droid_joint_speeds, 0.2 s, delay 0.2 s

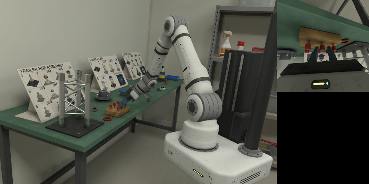R joints 97 35 116 84 40 -138, 131 -555 63, 59 -39 -70, 54 84 -1, 32. Torso joints 448. Base. Camera 764 583 490, -53 -81 -26, -84 53 7

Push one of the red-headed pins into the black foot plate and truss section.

[0.00, 0.00, 0.00, 0.00, 0.00, 0.00, 1.00, 0.000, 0.000, 0.000, 0.00]
